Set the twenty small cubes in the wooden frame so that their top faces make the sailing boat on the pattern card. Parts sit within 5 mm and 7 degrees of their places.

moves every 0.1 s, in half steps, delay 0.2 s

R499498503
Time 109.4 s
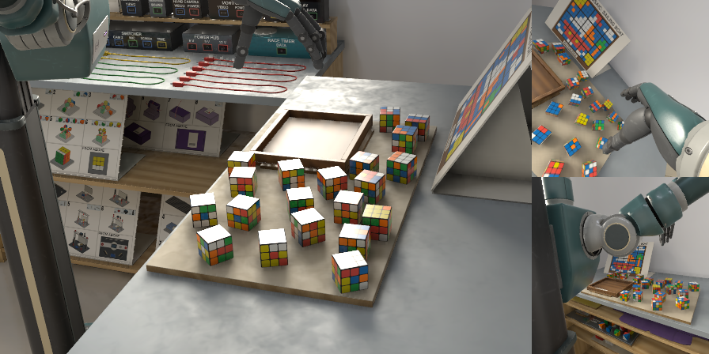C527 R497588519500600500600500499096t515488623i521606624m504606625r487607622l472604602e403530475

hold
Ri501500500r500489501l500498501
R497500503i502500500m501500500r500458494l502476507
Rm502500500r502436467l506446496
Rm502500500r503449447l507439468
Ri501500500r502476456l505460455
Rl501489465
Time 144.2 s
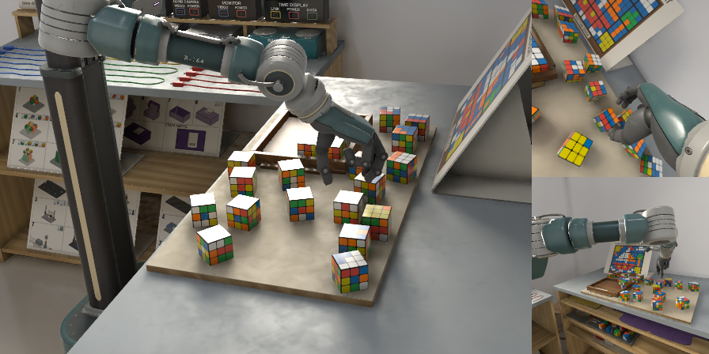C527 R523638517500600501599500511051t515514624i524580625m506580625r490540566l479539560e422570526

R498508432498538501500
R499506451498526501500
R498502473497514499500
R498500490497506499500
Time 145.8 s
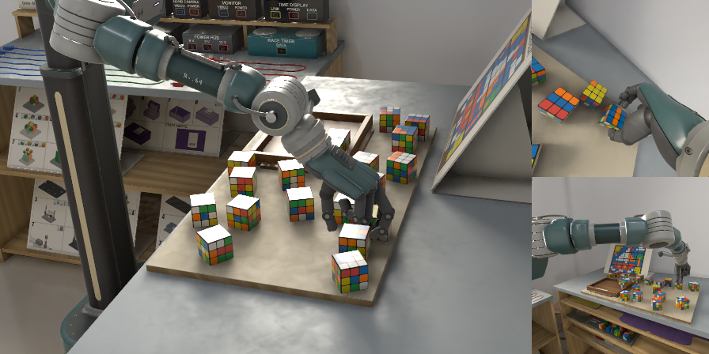C527 R523648494500600500595500469051t515514624i524580625m506580625r490540566l479539560e426573527

Rt500505500m500495500
R499500503t500504500i500495500m500495500
Rt500504500i500496500m500495500
Rt500504500i500496500m500499500
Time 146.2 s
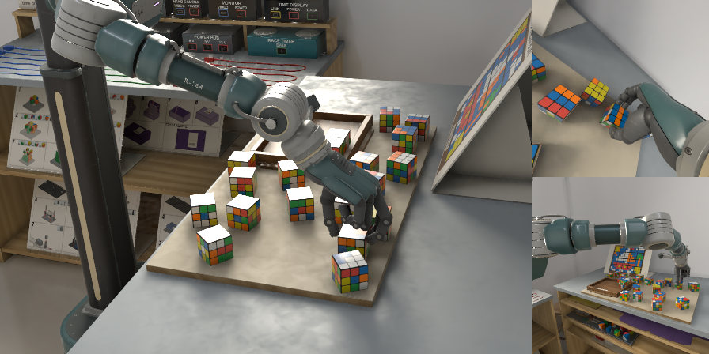C527 R523649494500600500595500469042t515518624i524575625m506575625r490540566l479539560e426574527

Rt500503499i499500500m500499499
Rt501507499i499498500m500497499r500500498l500500498
Rt501511498i499496499m500494498r500500497
R500494504i500495499l501500497
R500480504t501511498i500494499m500493499r500500497
R499460503r500500497l501501497e498480501
R499438503
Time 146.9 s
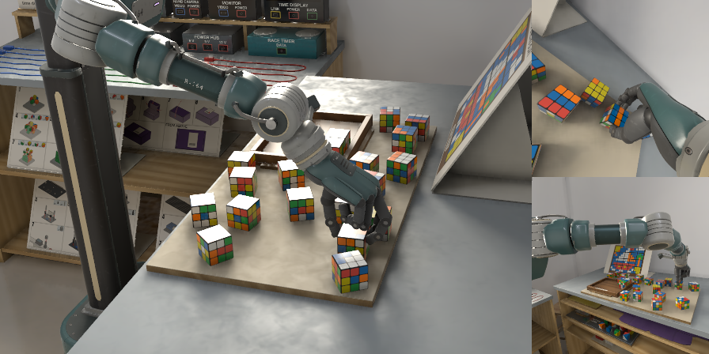C527 R523649494500600500595500469038t515520624i523573625m507573625r490540563l479539558e427574527

R498428505m499494498r500500497l500500498
R495434515r500501497l500500498
R490446530
R481468557r500501498l500501498
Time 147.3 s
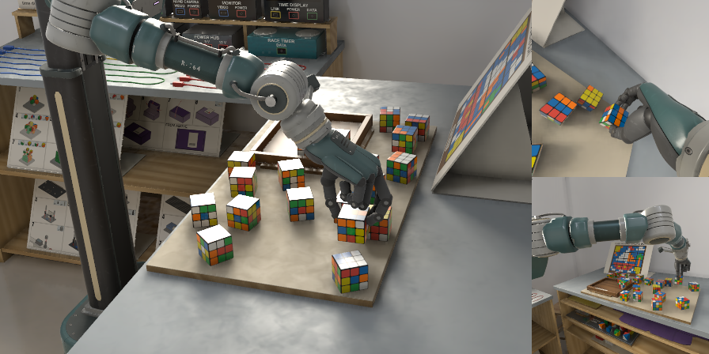C527 R523637494500600500595500469038t515520624i524573625m506573625r490540560l479540554e424567527

R473486581
R465498605500502500500
R462498619t500511498r500501499l500501499
R460498625
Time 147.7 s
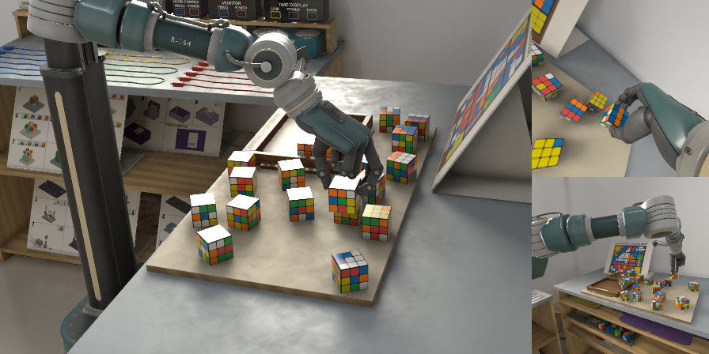C527 R520632503500600500595500469038t515520624i524573625m506572625r490541558l478541552e418564526

R461498626
R460498625r500501499
R462498626503502501500
R462498624
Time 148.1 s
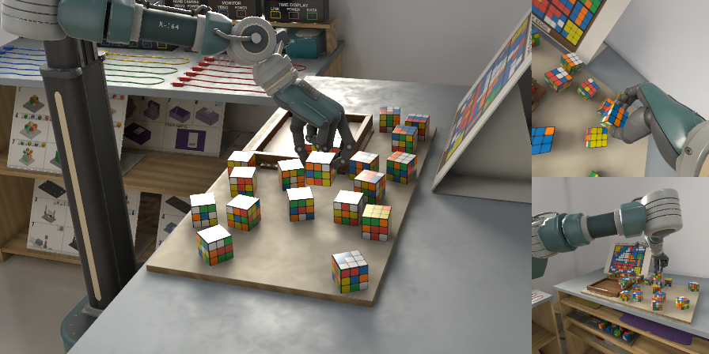C527 R512632527500600499595499468038t515520624i524573625m506573625r490542557l478542551e409563525

R461500626
R460500625500500500500e520492503
R461502622500502500500e534490504
R466504612e546492508
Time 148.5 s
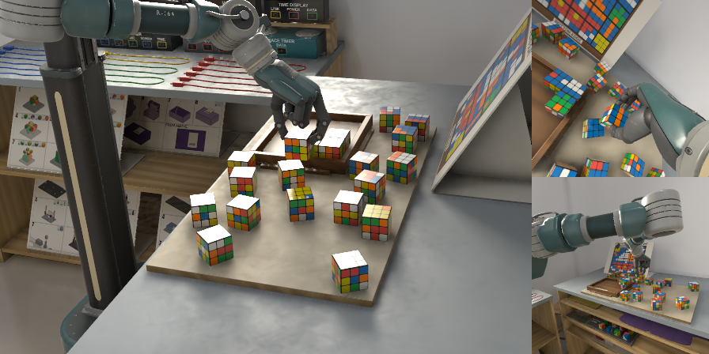C527 R504632552500600500594500467038t515520624i524573625m506573625r490542556l478542551e408563525

R470508599e548496507
R476508578e544498509
R481506557e533500507
R489502532e519500505
